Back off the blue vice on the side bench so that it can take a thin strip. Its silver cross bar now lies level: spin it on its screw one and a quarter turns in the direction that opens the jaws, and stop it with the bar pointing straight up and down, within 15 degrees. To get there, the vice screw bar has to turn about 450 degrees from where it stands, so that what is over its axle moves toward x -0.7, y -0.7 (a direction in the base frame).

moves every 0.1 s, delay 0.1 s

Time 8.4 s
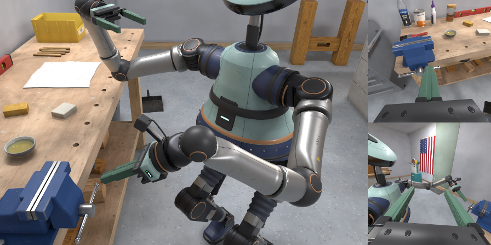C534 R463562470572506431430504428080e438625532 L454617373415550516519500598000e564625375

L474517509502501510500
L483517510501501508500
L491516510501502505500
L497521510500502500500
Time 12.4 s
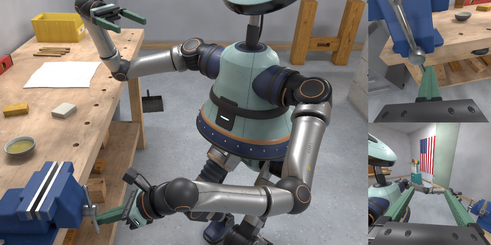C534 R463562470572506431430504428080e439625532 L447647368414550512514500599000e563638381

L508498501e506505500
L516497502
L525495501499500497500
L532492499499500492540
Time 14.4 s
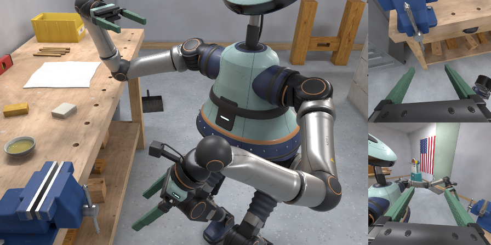C534 R463562470572506431430504428080e438625532 L475636367436576509514500599080e574626372

hold
hold
hold
hold
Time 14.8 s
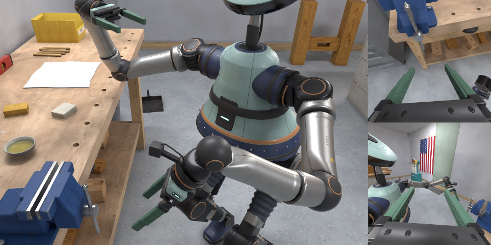C534 R463562470572506431430504428080e438625532 L475636367436576509514500599080e574626372

done
